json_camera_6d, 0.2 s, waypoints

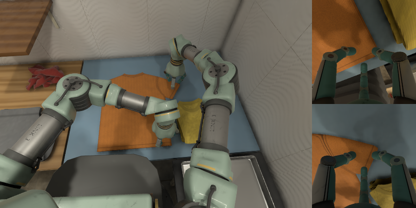R 95 -116 876, 1 52 85, 74 57 -35, 42, tips 0 -29 146, 25 15 147, -25 15 147. L 32 143 718, 0 51 86, 100 -8 4, 42, tips 0 29 147, 25 -15 146, -25 -15 146. Base. Camera 729, 0 -52 -86
{"right": {"position": [0.095, -0.116, 0.876], "rotation": [0.669, -0.637, 0.383, 0.744, 0.569, -0.351], "gripper": 0.042, "thumb": [0.000, -0.029, 0.146], "index": [0.025, 0.015, 0.147], "middle": [-0.025, 0.015, 0.147]}, "left": {"position": [0.032, 0.143, 0.718], "rotation": [-0.089, -0.854, 0.512, 0.996, -0.077, 0.043], "gripper": 0.042, "thumb": [0.000, 0.029, 0.147], "index": [0.025, -0.015, 0.146], "middle": [-0.025, -0.015, 0.146]}, "base": [0.000, 0.000, 0.000]}

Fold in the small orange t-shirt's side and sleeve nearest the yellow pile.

{"right": {"position": [0.096, -0.112, 0.883], "rotation": [0.669, -0.638, 0.382, 0.744, 0.569, -0.351], "gripper": 0.042, "thumb": [0.000, -0.029, 0.146], "index": [0.026, 0.014, 0.146], "middle": [-0.026, 0.014, 0.146]}, "left": {"position": [0.032, 0.145, 0.725], "rotation": [-0.088, -0.854, 0.512, 0.996, -0.077, 0.043], "gripper": 0.042, "thumb": [0.000, 0.029, 0.147], "index": [0.026, -0.015, 0.147], "middle": [-0.026, -0.015, 0.147]}, "base": [0.000, 0.000, 0.000]}
